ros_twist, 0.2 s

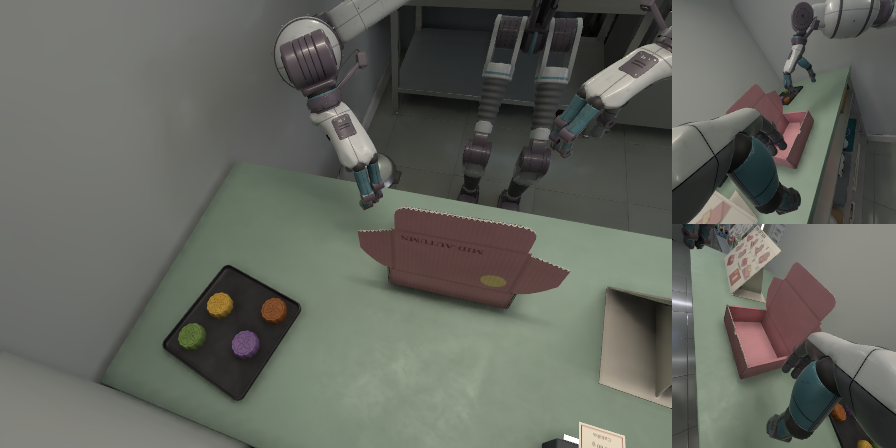R 778 -324 1036, -1 -1 -100, 73 69 -2, 77, tips 21 9 153, 30 107 154, 6 107 154. L 631 61 1091, 9 -10 -99, -70 70 -14, 70, tips 21 -13 153, 30 -103 154, 6 -103 154. Base. Camera 1261 -119 1654, -49 -29 -82, -32 94 -14

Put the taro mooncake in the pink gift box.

right_twist: {linear: {x: -0.055, y: -0.164, z: 0.017}, angular: {x: -0.01, y: -0.01, z: -1.11}}
right_gripper: {position: 0.078}
right_thumb: {thumb_x: 0.000, thumb_y: 0.000, thumb_z: 0.000}
right_index: {index_x: 0.000, index_y: 0.000, index_z: 0.000}
right_middle: {middle_x: 0.000, middle_y: 0.000, middle_z: 0.000}
left_twist: {linear: {x: 0.000, y: 0.000, z: 0.000}, angular: {x: 0.00, y: 0.00, z: 0.00}}
left_gripper: {position: 0.070}
left_thumb: {thumb_x: 0.000, thumb_y: 0.000, thumb_z: 0.000}
left_index: {index_x: 0.000, index_y: 0.000, index_z: 0.000}
left_middle: {middle_x: 0.000, middle_y: 0.000, middle_z: 0.000}
cmd_vel: {linear: {x: 0.000, y: 0.000}, angular: {z: 0.00}}
